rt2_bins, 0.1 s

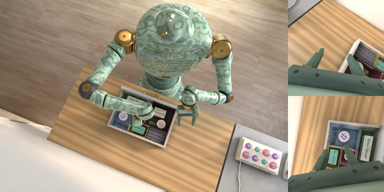R 447 -203 964, 7 -40 -91, -100 -7 -5, 47. L 454 118 938, 64 6 -77, 9 -100 0, 69. Base. Camera 601 -109 2094, -25 -2 -97, -6 100 -1

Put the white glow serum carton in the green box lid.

0 134 127 130 128 128 131 146 128 128 128 128 128 128 94 128 128 128
